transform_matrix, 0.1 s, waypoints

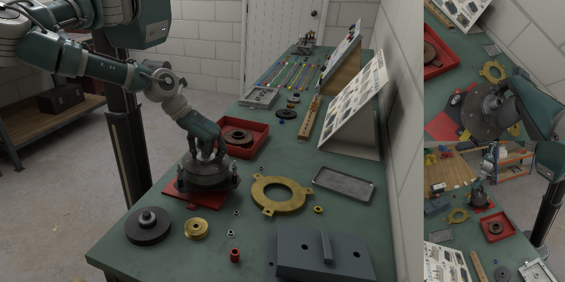R 423 -271 110, -1 1 -100, 98 19 -1, 43, tips 15 15 125, 24 73 126, 5 73 125, -10 42 56, -22 42 51. Base. Camera 713 -848 534, -37 78 -51, 91 42 -2
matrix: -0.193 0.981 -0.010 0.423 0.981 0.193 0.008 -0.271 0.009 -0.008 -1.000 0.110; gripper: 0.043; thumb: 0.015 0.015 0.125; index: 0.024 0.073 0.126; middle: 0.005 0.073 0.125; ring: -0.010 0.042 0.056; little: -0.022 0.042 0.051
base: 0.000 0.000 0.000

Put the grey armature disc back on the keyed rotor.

matrix: -0.194 0.981 0.000 0.424 0.981 0.194 0.006 -0.271 0.006 0.002 -1.000 0.111; gripper: 0.028; thumb: 0.019 0.056 0.112; index: 0.021 0.051 0.120; middle: 0.005 0.053 0.118; ring: -0.011 0.042 0.056; little: -0.022 0.042 0.050
